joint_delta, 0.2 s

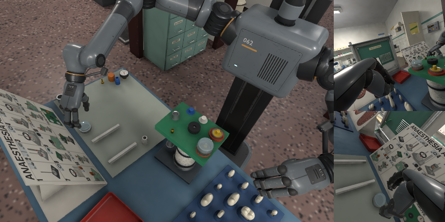R joints 82 85 -95 88 114 -36 -15, 646 -406 86, 0 0 -100, 90 43 0, 62, tips 17 7 123, 27 86 124, 6 86 124, -13 40 66. L joints 12 43 7 135 66 -68 22, 529 177 235, 23 -53 -82, -84 32 -44, 0, tips 15 -38 123, 24 -49 124, 6 -50 124, -13 -51 121. Torso joints 609. Base. Camera 849 101 723, -53 -35 -77, -62 78 7

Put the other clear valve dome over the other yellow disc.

R497498500499500503499501t500500500i500500500m500500500r500500500 Lt500497500i500497500m500500499r499499500 B500500500
